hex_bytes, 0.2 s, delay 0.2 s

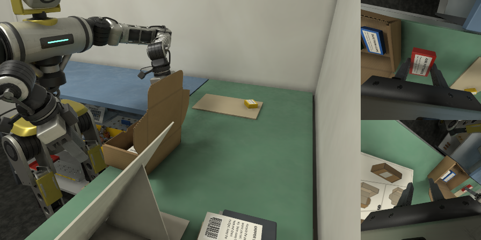R -232 337 534, 32 89 32, -39 -18 90, 40. L -39 405 968, 22 97 -11, 47 0 88, 49. Base. Camera 511, 0 44 90, 100 0 0

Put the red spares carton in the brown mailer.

800800800800800800A2E7B952981C7F17FA7E39F7800800800
